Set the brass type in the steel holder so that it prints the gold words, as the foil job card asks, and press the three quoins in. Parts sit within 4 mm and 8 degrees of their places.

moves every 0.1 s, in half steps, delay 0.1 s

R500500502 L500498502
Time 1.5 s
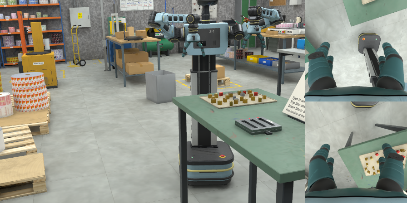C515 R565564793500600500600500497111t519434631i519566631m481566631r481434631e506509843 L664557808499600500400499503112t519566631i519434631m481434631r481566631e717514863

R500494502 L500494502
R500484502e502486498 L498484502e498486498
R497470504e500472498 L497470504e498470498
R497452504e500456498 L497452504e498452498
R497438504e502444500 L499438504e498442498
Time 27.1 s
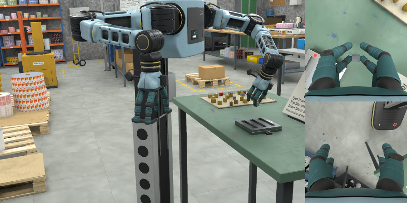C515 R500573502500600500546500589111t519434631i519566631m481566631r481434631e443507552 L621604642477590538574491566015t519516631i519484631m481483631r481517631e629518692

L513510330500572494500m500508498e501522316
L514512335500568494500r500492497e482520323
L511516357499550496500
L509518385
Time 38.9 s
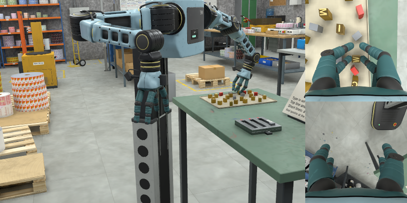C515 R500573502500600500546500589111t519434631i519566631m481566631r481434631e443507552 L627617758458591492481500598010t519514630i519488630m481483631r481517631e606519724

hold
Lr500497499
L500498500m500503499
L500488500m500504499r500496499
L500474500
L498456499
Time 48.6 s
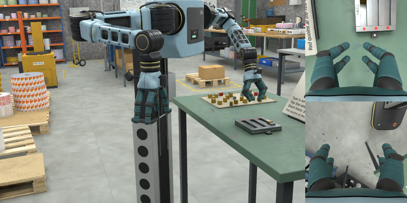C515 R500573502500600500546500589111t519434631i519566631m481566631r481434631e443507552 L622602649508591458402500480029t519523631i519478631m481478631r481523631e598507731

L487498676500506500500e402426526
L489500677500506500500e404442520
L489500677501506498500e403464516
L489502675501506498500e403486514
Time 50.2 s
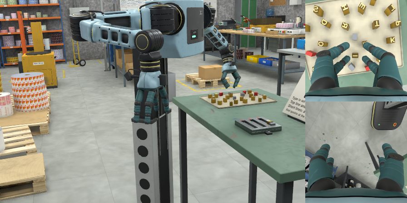C515 R500573502500600500546500589111t519434631i519566631m481566631r481434631e443507552 L614606742505590457401500489029t519523631i519478631m481478631r481523631e564503739

hold
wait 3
L503500497
hold
hold
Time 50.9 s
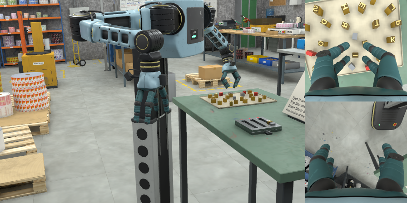C515 R500573502500600500546500589111t519434631i519566631m481566631r481434631e443507552 L614606742504591458401500490029t519523631i519478631m481478631r481523631e565503739

hold
L503518499
L503536499
L503550499
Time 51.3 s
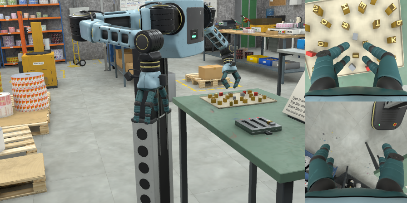C515 R500573502500600500546500589111t519434631i519566631m481566631r481434631e443507552 L615607742504591458401500490029t519523631i519478631m481478631r481523631e565503739

L503552499
L503544499
L503532499
L500520500
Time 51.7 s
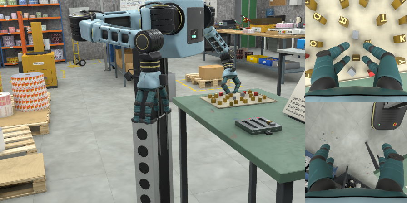C515 R500573502500600500546500589111t519434631i519566631m481566631r481434631e443507552 L615615742504590457401500490029t519523631i519478631m481478631r481523631e569508739

hold
hold
L501500498t500495500i500504500m500505500r500495500
hold
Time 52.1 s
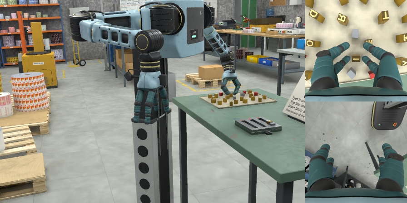C515 R500573502500600500546500589111t519434631i519566631m481566631r481434631e443507552 L615617742504591458401500490028t519523631i519478631m481478631r481523631e570510739

Lt500495500i500504500m500505500r500495500
Lt500498500i500502500m500501500r500498500
Lt500494498i500510497m500510497r500490497
Lt500487495i500520492m500520492r500480492
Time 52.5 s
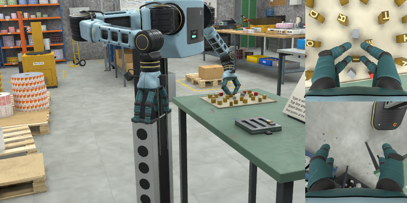C515 R500573502500600500546500589111t519434631i519566631m481566631r481434631e443507552 L615617742504591458401500490018t519517631i519482631m481482631r481518631e570510739

Lt500483493i500525488m500527487r500473487
Lt500490495i500515492m500523489r500477489
Lt500508503i500489505m500500501r500500501
Lt500509504i500488506
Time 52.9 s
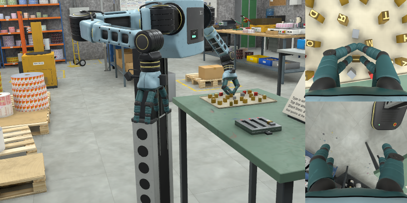C515 R500573502500600500546500589111t519434631i519566631m481566631r481434631e443507552 L615617742504591458401500490000t519508627i519496626m481484631r481516631e570510739

Li500489505
Lr500498500
Lm500502499r500497499
Li500499500m500503499
Lr500497499
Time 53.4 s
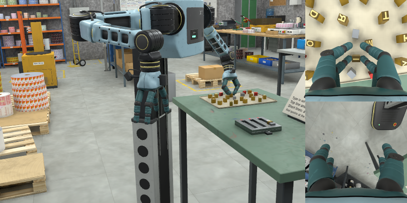C515 R500573502500600500546500589111t519434631i519566631m481566631r481434631e443507552 L615617742504591458401500490015t519516631i519484631m481483632r481517632e570510739

L501498498m500503499r500496499
L501488498
L501476498m500504499
L498458499
L499444491r500496499
L501444450501498498500m500505498r500495498
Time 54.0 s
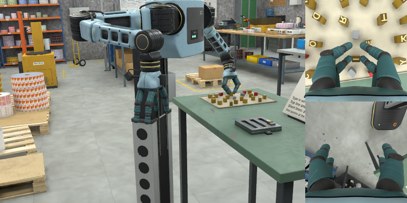C515 R500573502500600500546500589111t519434631i519566631m481566631r481434631e443507552 L615614742504591458401500490016t519516631i519484631m481483632r481517632e569508739

L506452401501496496500
L510464361501494496500
L510472340499494496500m500505498r500495498
L511480332499494496500m500506498
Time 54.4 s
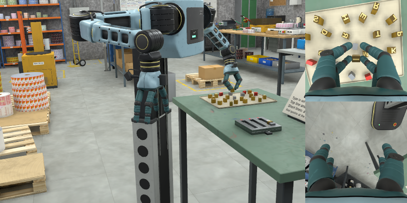C515 R500573502500600500546500589111t519434631i519566631m481566631r481434631e443507552 L616607731506591459401501488016t519516631i519484631m481483631r481517631e564500739

L509486329499494496500r500494498
L509490329499494496500
L511490330499494496500
L511492332499494496500
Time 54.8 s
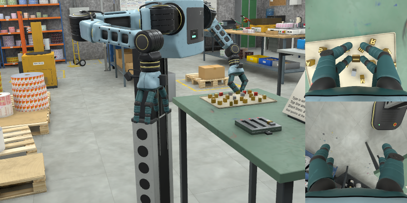C515 R500573502500600500546500589111t519434631i519566631m481566631r481434631e443507552 L618604705510591461401504485016t519516631i519484631m481483631r481517631e568493738

L507494330497494495500m500507498e598504480
L504496325495494496500r500493498e579540487
L507496324495494494500
L512496328498492493500m500507498
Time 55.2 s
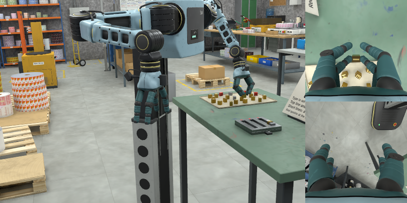C515 R500573502500600500546500589111t519434631i519566631m481566631r481434631e443507552 L619603679512591461402506483016t519516631i519484631m481483631r481517631e583492735

L515498331499492491500
L519498332499492491500m500508498r500492498
L516500333500492492500
L514502333500492494500
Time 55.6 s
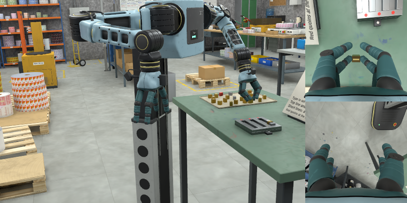C515 R500573502500600500546500589111t519434631i519566631m481566631r481434631e443507552 L621604652516591461402508480016t519516631i519484631m481483631r481517631e597507731

L513504332500492494500m500508497
L511506332500492494500e601584370
L508510333
L508514354499496496500m500508497r500491497
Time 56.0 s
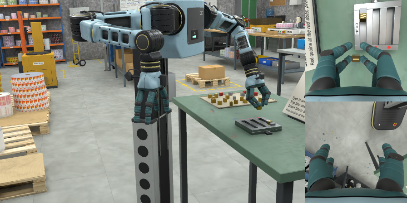C515 R500573502500600500546500589111t519434631i519566631m481566631r481434631e443507552 L624605626520590462404511476016t519516631i519484631m481484631r481517632e614521715

L506516380
L503514423
Lm500509497
L499504489
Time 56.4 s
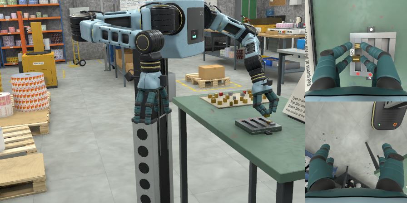C515 R500573502500600500546500589111t519434631i519566631m481566631r481434631e443507552 L625607605522590463404513474016t519516631i519484631m481484631r481517632e623531697

Lr500490497
Lr500490496
hold
hold
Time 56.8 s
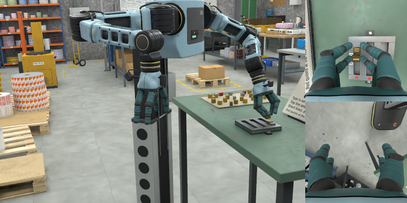C515 R500573502500600500546500589111t519434631i519566631m481566631r481434631e443507552 L625607603522590462404513474016t519516631i519484631m481484631r481517632e623532695

Lr500490496
L499498504
L498498506m500510496
hold
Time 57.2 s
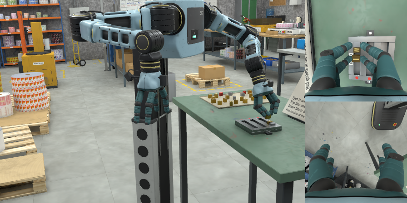C515 R500573502500600500546500589111t519434631i519566631m481566631r481434631e443507552 L625607603522590462404513474016t519516631i519484631m481484631r481516631e623531695

hold
Lr500489496
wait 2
L499502502
L499506502
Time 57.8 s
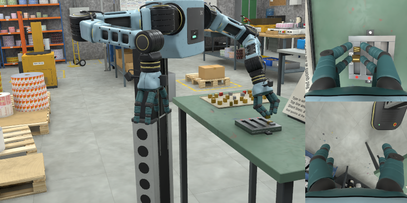C515 R500573502500600500546500589111t519434631i519566631m481566631r481434631e443507552 L625607604522590462404513474016t519516631i519484631m481484631r481516631e623531695

L500510500m500511496
L501512498499500502500
L501514498r500488496
L500514500
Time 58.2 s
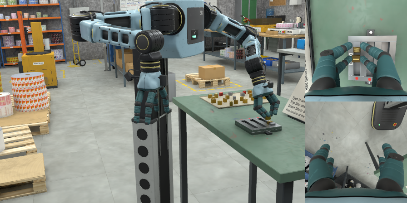C515 R500573502500600500546500589111t519434631i519566631m481566631r481434631e443507552 L625609603522590462404512474016t519516631i519484631m481484631r481516631e623532695

L499516502
L499514502
L497512501
L497508501
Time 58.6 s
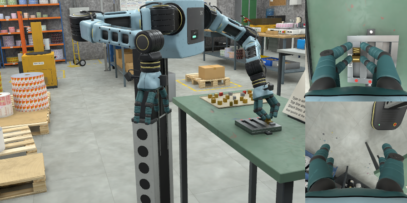C515 R500573502500600500546500589111t519434631i519566631m481566631r481434631e443507552 L625612603521590462404512474016t519516631i519484631m481484631r481516631e623533694

L496506501
L496506501499500502500m500512496
L498506499497500510500
L503508499495500515500r500487496
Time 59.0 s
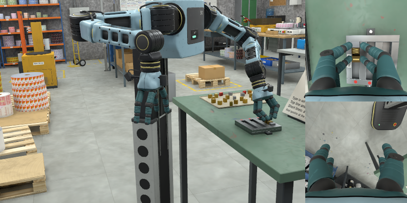C515 R500573502500600500546500589111t519434631i519566631m481566631r481434631e443507552 L625613603521590462404511474016t519516631i519484631m481484631r481516631e623534694

L508508496494500519500e507486498
L508508496495500517500
Lm500513495r500488495
hold
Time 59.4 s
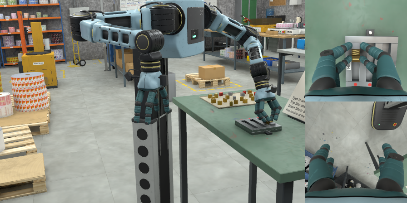C515 R500573502500600500546500589111t519434631i519566631m481566631r481434631e443507552 L626614602513591460403503474016t519516631i519484631m481483631r481515631e623532694

Lm500514495
L501500503499500502500
hold
hold
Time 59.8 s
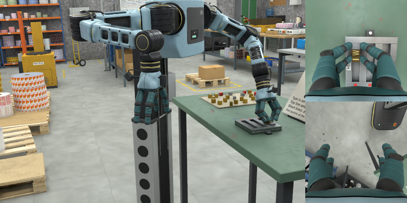C515 R500573502500600500546500589111t519434631i519566631m481566631r481434631e443507552 L626614602511591459403500474016t519516631i519484631m481483631r481516631e623532694

Lm500514495r500488495
hold
Lt500507500i500493500m500507496r500495496
Lm500505496r500497496
Lt500505500m500504496r500497496
L498498499m500503497r500498498
